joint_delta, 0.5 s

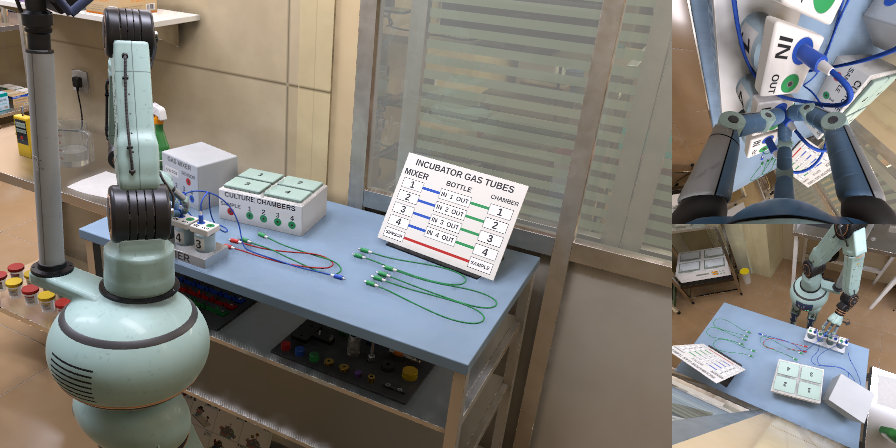R joints -50 20 136 -85 37 144, 349 218 121, 57 -16 -80, 78 -21 60, 6, tips 0 -8 142, 11 6 145, -11 8 146. Torso joints 314. Base. Camera -963 -968 897, 80 43 -42, 49 -87 5

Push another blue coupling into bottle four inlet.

R503500496506499490499t500510495i478487485m523486484
